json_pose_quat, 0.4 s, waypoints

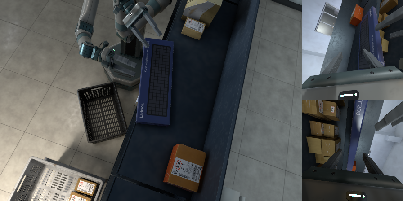R 783 181 1574, 16 99 0, 0 0 100, 85. L 658 238 1692, 56 78 -26, 28 -47 -84, 85. Camera 1324 258 2612, -36 4 -93, -22 97 13
{"right": {"position": [0.783, 0.181, 1.574], "rotation": [0.054, 0.056, 0.705, 0.705], "gripper": 0.085}, "left": {"position": [0.658, 0.238, 1.692], "rotation": [0.511, -0.792, 0.039, -0.330], "gripper": 0.085}}

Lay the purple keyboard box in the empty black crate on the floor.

{"right": {"position": [0.786, 0.180, 1.572], "rotation": [0.059, 0.061, 0.704, 0.705]}, "left": {"position": [0.607, 0.168, 1.623], "rotation": [0.628, -0.734, 0.129, -0.224]}}
